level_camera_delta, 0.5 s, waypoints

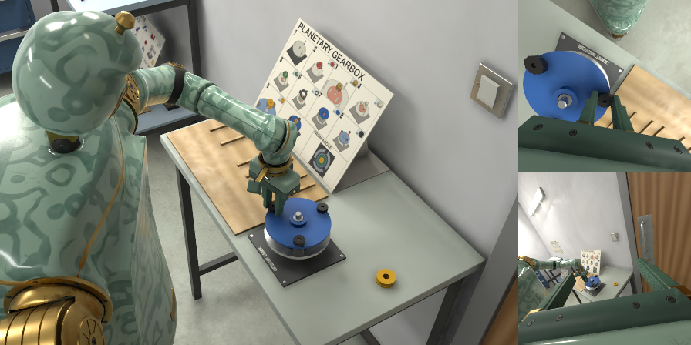R 140 549 268, 32 7 94, 94 6 -33, 110. L 36 960 906, 0 100 1, -72 -1 69, 25. Base. Camera 1867, 0 69 73, 100 0 0

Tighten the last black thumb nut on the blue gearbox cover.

R501500500 L500500500500638501476 B500500499
